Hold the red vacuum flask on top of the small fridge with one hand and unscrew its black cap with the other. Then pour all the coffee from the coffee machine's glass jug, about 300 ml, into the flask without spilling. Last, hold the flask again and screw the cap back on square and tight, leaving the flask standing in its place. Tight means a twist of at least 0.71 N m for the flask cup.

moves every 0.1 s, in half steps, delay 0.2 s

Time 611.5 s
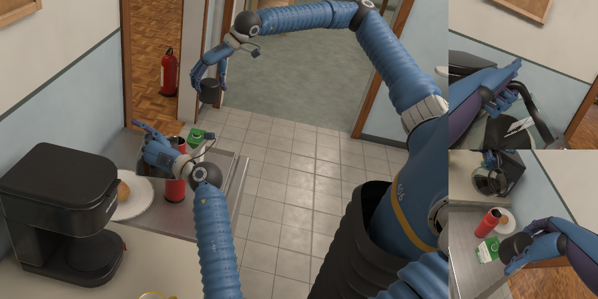C537 R507655547500600500406500466077t514499644i522591643m505592643r489586639e638599611 L466662479470531590593530520000t560384588i522461557m506463554r488465547e537706330

L521494533476514501500e458440506
L520494529478514502500e462440505
L519494525480514502500
L518492521480514502500
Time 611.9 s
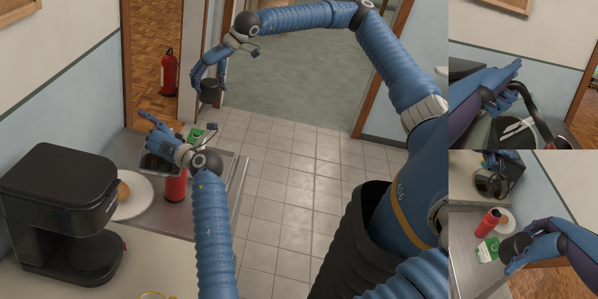C537 R507655547500600500406500466077t514499644i522591643m505592643r489586639e638599611 L470663486477544587594534507000t560384588i522461557m506463554r488465547e530695331

L516494519480512502500
L511494516480506502500
L509492513480502502500
L506492509480502504500
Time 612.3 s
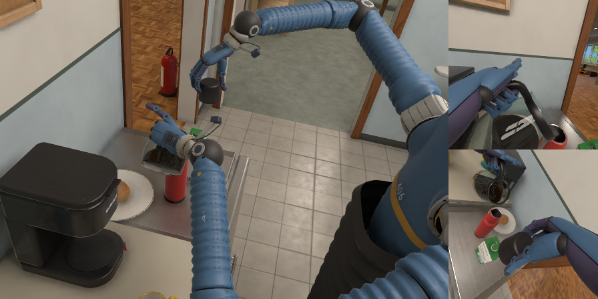C537 R507655547500600500406500466077t514499644i522591643m505592643r489586639e638599611 L473664491484555582593536494000t560384588i522460557m505463554r488465546e525687333

L505492507480502504500
L505494503480500504500e480462514
L504492499484500503500
L504492497
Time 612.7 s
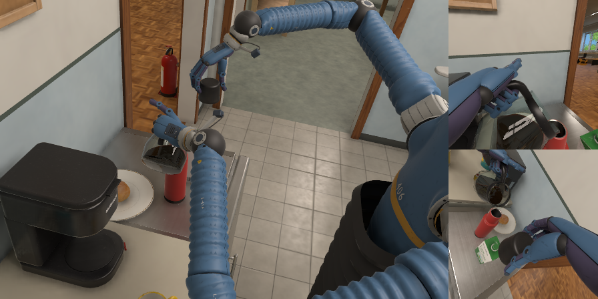C537 R507655547500600500406500466077t514499644i522591643m505592643r489586639e638599611 L474665494482566573592537488000t560384588i522460557m505463554r488465546e521680336

L504494497496500499500
hold
hold
hold
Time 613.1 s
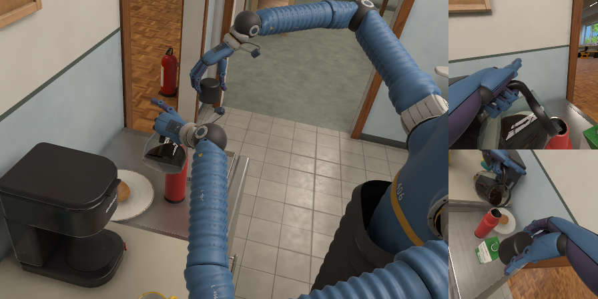C537 R507655547500600500406500466077t514499644i522591643m505592643r489586639e638599611 L474665494482569571592537487000t560384588i522460557m505463554r488465546e520678336

hold
hold
hold
L503492495
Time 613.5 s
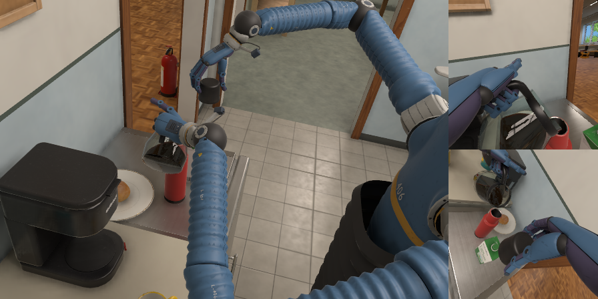C537 R507655547500600500406500466077t514499644i522591643m505592643r489586639e638599611 L474665494482569571592537487000t560384588i522460557m505463554r488465546e520678336

hold
hold
L504492497498500500500
hold
